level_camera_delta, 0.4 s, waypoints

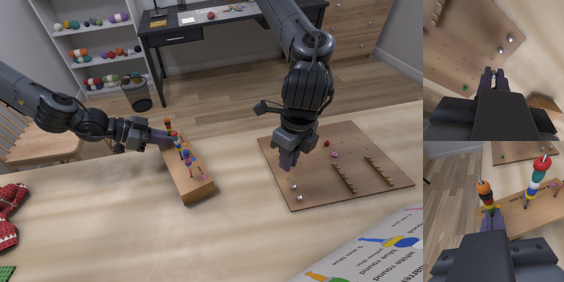R -166 440 462, 83 52 19, 22 0 -98, 5. L 145 438 345, 0 100 -1, -78 -1 -62, 13. Base. Camera 512, -7 70 71, 99 10 0

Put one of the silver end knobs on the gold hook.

R499501501500500501496 L372415550500468500487 B500500500
